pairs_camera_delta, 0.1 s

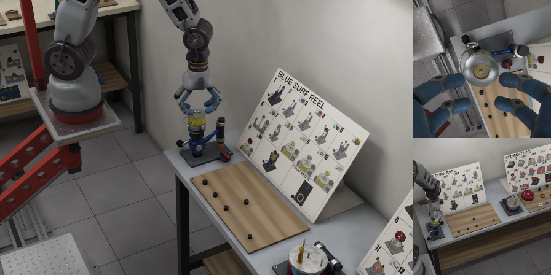R -25 -80 1720, -1 82 57, 98 -12 18, 42, tips 19 -29 131, 18 29 131, -18 25 131, -18 -24 131. Base. Camera 1105, 1 -82 -58

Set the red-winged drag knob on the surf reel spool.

position x=+1 y=-18 z=-12 rotation rx=+0.0 ry=-0.1 rz=+0.1 grip=-2 thumb thumb_x=-1 thumb_y=+1 thumb_z=-1 index index_x=+0 index_y=-1 index_z=-1 middle middle_x=+0 middle_y=+2 middle_z=+0 ring ring_x=+0 ring_y=-3 ring_z=+0
